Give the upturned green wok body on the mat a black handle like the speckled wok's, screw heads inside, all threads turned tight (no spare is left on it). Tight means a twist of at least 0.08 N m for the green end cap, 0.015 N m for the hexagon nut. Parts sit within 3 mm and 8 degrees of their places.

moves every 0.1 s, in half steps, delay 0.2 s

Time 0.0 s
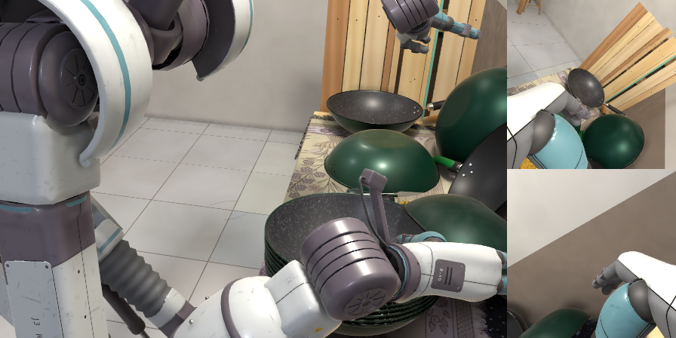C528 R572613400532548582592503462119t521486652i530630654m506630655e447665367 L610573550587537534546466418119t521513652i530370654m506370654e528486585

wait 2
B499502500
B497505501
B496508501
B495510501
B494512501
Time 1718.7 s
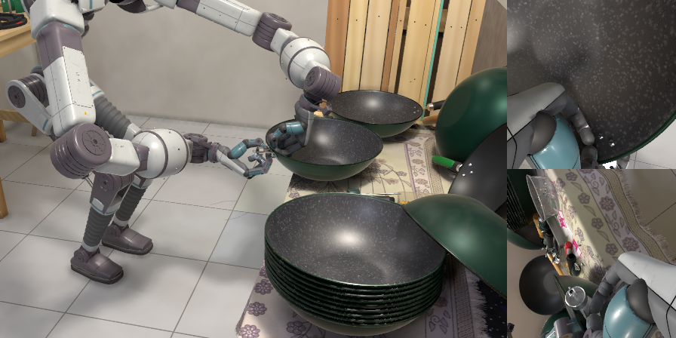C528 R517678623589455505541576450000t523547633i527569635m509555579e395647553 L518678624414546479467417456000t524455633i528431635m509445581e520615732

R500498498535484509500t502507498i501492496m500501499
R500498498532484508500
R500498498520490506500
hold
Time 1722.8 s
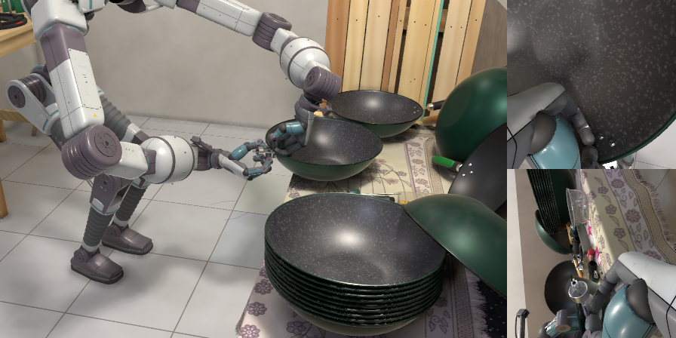C528 R517678622586450507536551422000t524546634i528570636m508554593e401652561 L518678623414546479467417456000t524455634i528432635m509445581e520615732

Rt500504497i500496497m500500498
Rt501507496i501494496m501499496
Rt501508496i501493496
Rm500500496
Ri501492496m500500496
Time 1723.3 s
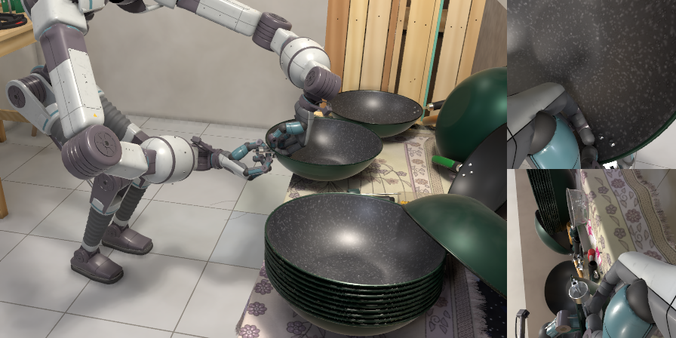C528 R517678622586449507536551422000t524546633i527569636m509553589e401652561 L518678623414546479467417456000t524455634i528432635m509445581e520615732

Rm500500496
Rm500500496
R500500500507496503500
R500500500522490506500m500500496
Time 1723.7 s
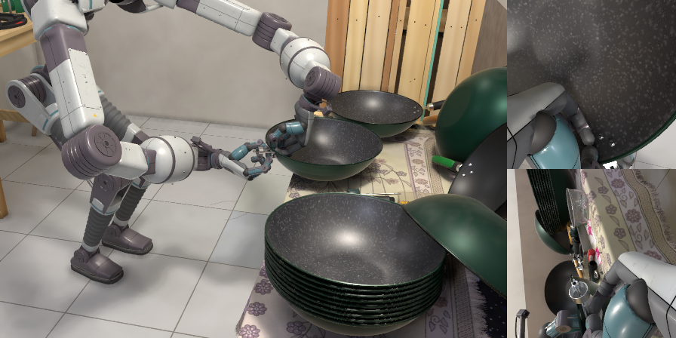C528 R517678622586450507536552423000t524546633i527569636m509553584e401652561 L518678623414546479467417456000t524455634i528432635m509445581e520615732

R500500502532484508500
R498500502535482509500 Lt501494497i500502499
R500498502535484509500m500501498
R500498500533484510500
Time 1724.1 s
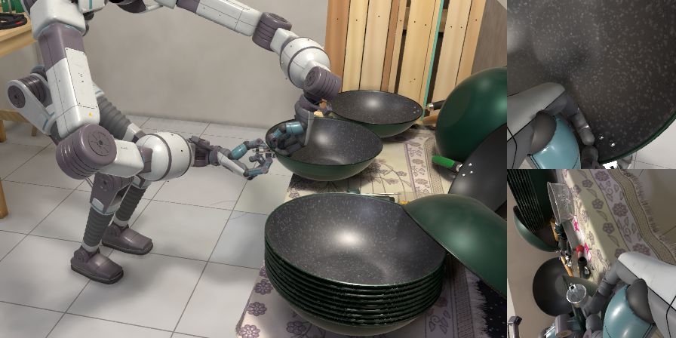C528 R517678623588453505540570441000t523546634i527569636m509553581e397650557 L518678624414546479467417456000t524455634i528431635m509445581e520615732

R500498500533482510500e485472468
R500498500533482510500m500502499
R500498500535482509500
R498498498535484509500
